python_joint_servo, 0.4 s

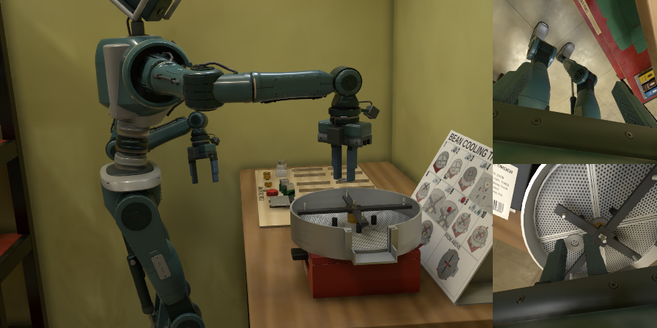R joints 68 83 -68 74 -93 91 -40, 396 -600 217, -1 0 -100, 51 -86 -1, 24. L joints -22 14 -12 135 22 -105 50, 227 156 37, 0 -24 -97, 44 -87 22, 110. Torso joints 485. Base. Camera -132 -1695 549, 26 94 -24, 96 -28 -5
right.servo_j([1.189, 1.446, -1.178, 1.299, -1.617, 1.584, -0.697])
right.gripper.move(0.024)
left.servo_j([-0.386, 0.246, -0.213, 2.362, 0.386, -1.833, 0.871])
left.gripper.move(0.110)
torso.move(0.485)
base.move(0.000, 0.000, 0.000)

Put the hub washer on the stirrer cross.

right.servo_j([1.244, 1.388, -1.276, 1.054, -1.617, 1.528, -0.882])
right.gripper.move(0.014)
left.servo_j([-0.387, 0.246, -0.214, 2.360, 0.385, -1.830, 0.870])
torso.move(0.486)
